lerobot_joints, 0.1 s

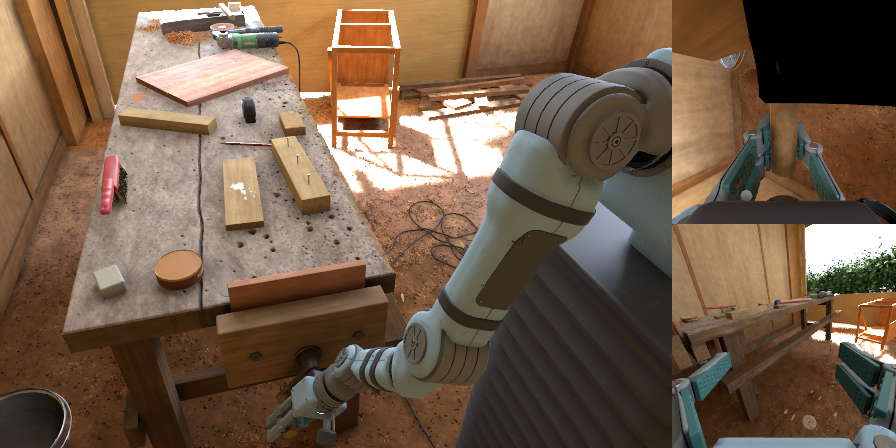R joints -15 34 67 -32 59 -121, 355 -295 831, 76 64 -7, 63 -77 -11, 120. L joints -11 22 50 -25 -33 24, 189 522 591, 17 57 -81, 0 -82 -57, 24. Torso joints 372. Camera -325 555 1449, 77 -21 -60, -25 -97 0
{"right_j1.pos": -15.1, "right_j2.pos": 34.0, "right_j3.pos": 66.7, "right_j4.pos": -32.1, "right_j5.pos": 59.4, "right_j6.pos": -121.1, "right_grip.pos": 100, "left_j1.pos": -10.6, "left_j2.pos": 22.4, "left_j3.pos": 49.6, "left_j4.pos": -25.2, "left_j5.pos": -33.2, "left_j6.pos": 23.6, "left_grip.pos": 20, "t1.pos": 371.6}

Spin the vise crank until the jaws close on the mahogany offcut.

{"right_j1.pos": -15.1, "right_j2.pos": 34.0, "right_j3.pos": 66.5, "right_j4.pos": -32.0, "right_j5.pos": 59.6, "right_j6.pos": -121.2, "right_grip.pos": 100, "left_j1.pos": -15.7, "left_j2.pos": 27.6, "left_j3.pos": 60.4, "left_j4.pos": -15.4, "left_j5.pos": -38.5, "left_j6.pos": 18.3, "left_grip.pos": 15, "t1.pos": 371.9}
